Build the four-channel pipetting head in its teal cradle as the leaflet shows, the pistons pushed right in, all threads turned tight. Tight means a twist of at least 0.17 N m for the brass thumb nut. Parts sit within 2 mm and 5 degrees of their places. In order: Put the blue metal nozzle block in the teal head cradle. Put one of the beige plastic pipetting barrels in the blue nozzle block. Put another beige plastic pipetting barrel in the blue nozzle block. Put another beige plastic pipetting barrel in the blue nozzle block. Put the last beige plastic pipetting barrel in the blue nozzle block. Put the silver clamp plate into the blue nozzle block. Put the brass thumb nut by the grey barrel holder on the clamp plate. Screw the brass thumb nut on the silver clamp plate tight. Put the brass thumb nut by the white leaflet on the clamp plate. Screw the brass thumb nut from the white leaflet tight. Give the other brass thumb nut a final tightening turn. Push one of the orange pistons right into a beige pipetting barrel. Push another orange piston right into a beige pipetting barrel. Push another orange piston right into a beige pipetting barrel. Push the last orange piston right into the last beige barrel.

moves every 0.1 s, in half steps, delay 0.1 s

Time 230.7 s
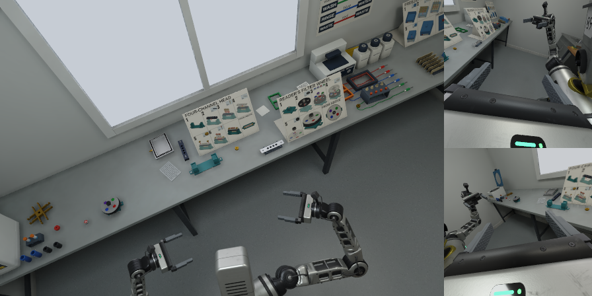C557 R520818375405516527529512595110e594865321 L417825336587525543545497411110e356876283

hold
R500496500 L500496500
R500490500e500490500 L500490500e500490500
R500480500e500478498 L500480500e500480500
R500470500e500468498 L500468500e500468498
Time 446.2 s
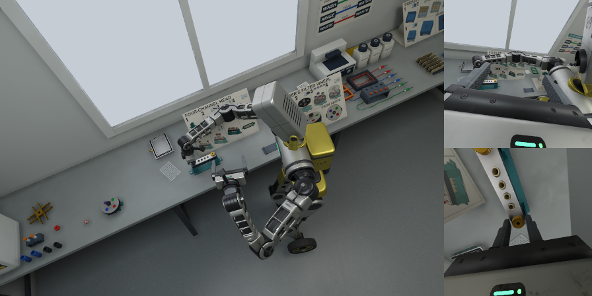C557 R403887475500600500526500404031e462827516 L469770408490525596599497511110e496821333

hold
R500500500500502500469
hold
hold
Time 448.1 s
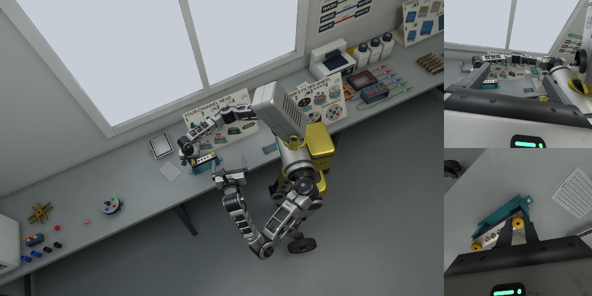C557 R403887475500600500400500507024e463830515 L469770408490525596599497511110e496821333

R500504500500608500500
R500504502500608500500
R500504502500608500500
R500504500500608500500
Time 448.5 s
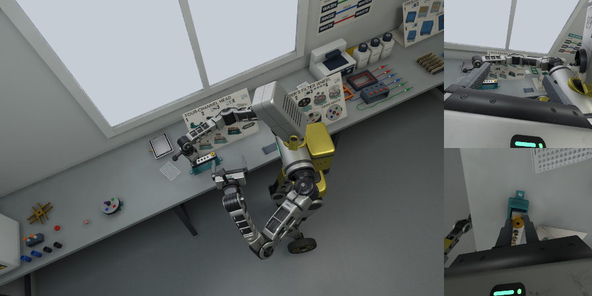C557 R403887475500600500435500576024e463833514 L469770408490525596599497511110e496821333

R500504500500608500500
R500504500500608500500
R500504500500608500500e507518493
R500504500500608500500
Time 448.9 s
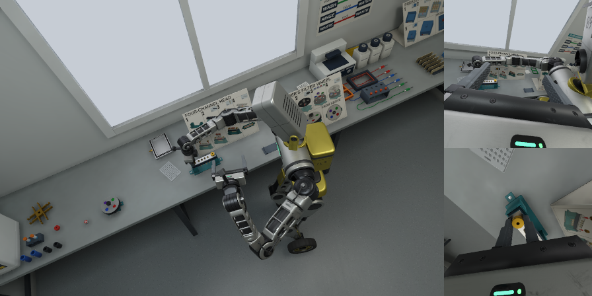C557 R403887475500600500509500600024e464834513 L469770408490525596599497511110e496821333

R500504500500608500500
R500504500500608500500
R500504500500608500500
R500504500500610500500
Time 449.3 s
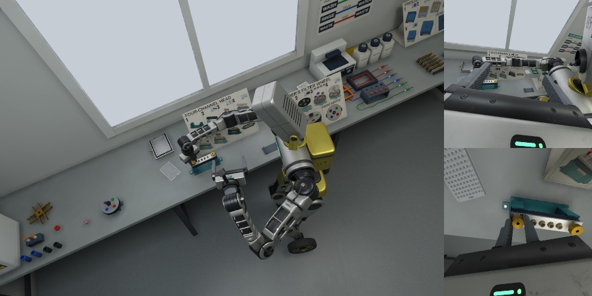C557 R403887475500600500571500571024e465837511 L469770408490525596599497511110e496821333

R500504500500610500500
R500504500500610500500
R500504500500608500500e507518486
R500504500500602500500
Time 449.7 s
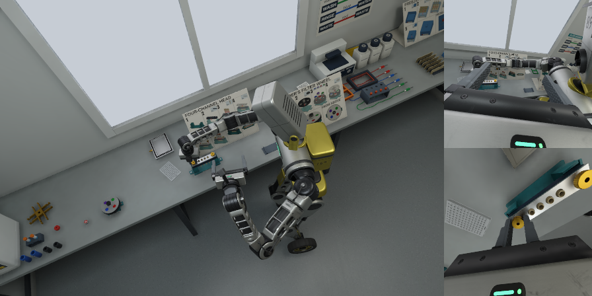C557 R403887475500600500599500489024e465840510 L469770408491525596599497511110e496821333

R500504500500566500500
hold
R500502500500506500500
hold
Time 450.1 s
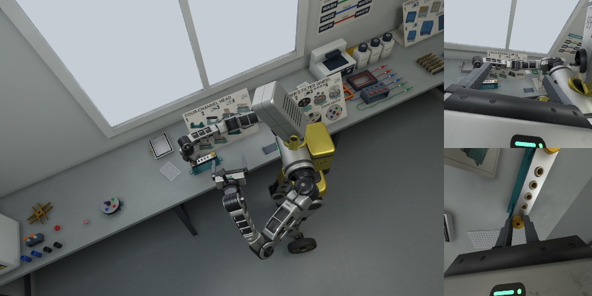C557 R403887475500600500583500444024e466842508 L469770408490525596599497511110e496821333

hold
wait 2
R500502500500514500500
R500502500500522500500
R500502500500518500500
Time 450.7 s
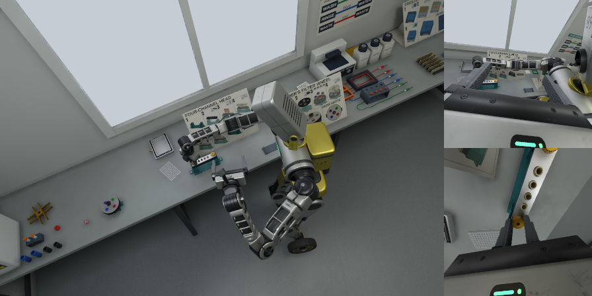C557 R403887475500600500581500441024e466842508 L469770408490525596599497511110e496821333

hold
hold
hold
hold
R500502500500500500510
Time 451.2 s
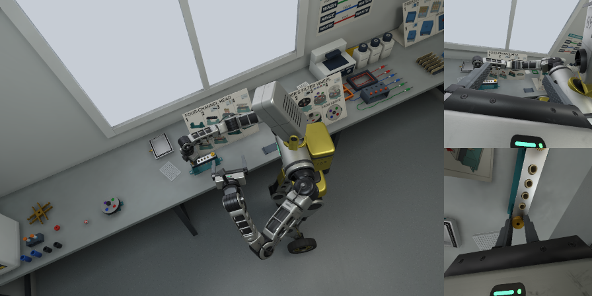C557 R403887475500600500576500435024e466842508 L469770408490525596599497511110e496821333

R500502500500500500507
hold
hold
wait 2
R498498500500458500500
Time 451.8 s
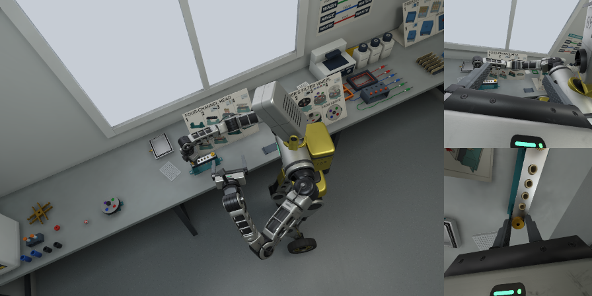C557 R403887475500600500576500435031e467842508 L469770408491525596599497511110e496821333

R500498500500414500500
R500496500500396500500
R500496500500396500500
R498498500500396500500
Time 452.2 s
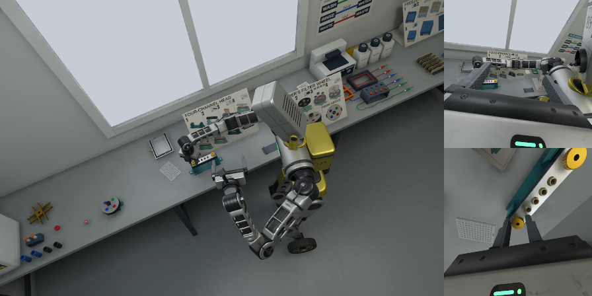C557 R403887475500600500598500480031e466840509 L469770408491525596599497511110e496821333

R500500500500396500500
R500500500500394500500
R500498500498394500500
R500500500500396500500e499494504
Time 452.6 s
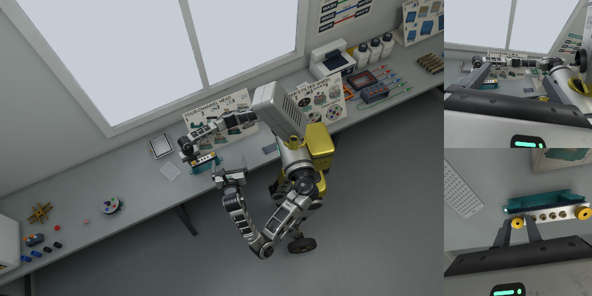C557 R403887475500600500589500546031e465837512 L469770408491525596599497511110e496821333

R500500500500396500500
R500500498500394500500
R500500500500394500500
R500500502500396500500
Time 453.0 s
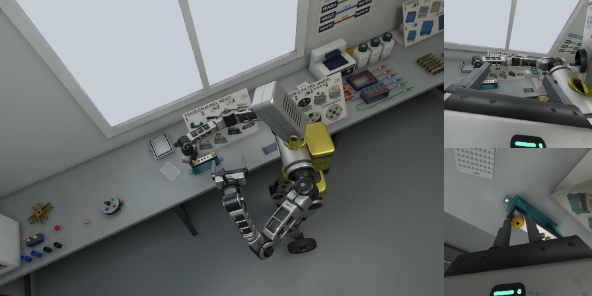C557 R403886475500600500522500598031e464835513 L469770408491525596599497511110e496821333

R500500500500396500500
R500500498498396500500
R500500500500394500500
R500500502500394500500
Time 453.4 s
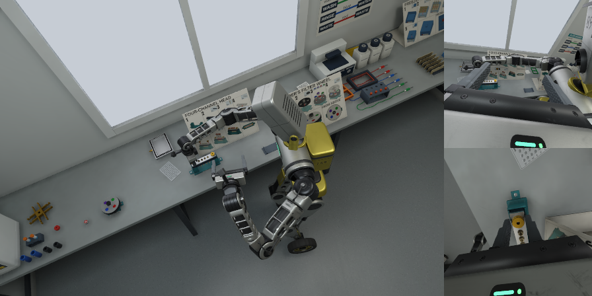C557 R403887475500600500447500585031e463833514 L469770408491525596599497511110e496821333

R500500500500396500500
R500500500500396500500
R500494500500400500500
R500470500500430500500e499490506
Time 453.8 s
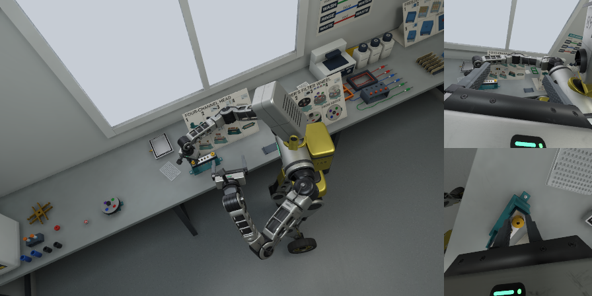C557 R403887475500600500405500533031e463830515 L469770408490525596599497511110e496821333

R505448503500460500500
R518438509500470500500
R534442515500466500500
R552464522500464500500
